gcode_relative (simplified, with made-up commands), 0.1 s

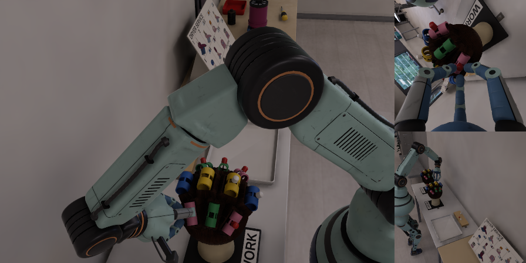R 393 63 238, -34 -65 -68, 89 0 -45, 17, tips 0 -17 146, 15 8 146, -14 8 145. Base. Camera 223 491 867, 21 -73 -65, -97 -23 -5

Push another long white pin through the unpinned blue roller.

G91 G1 X6.9 Y1.4 Z6.2 A0.7 B-0.7 C0.0 S21.0
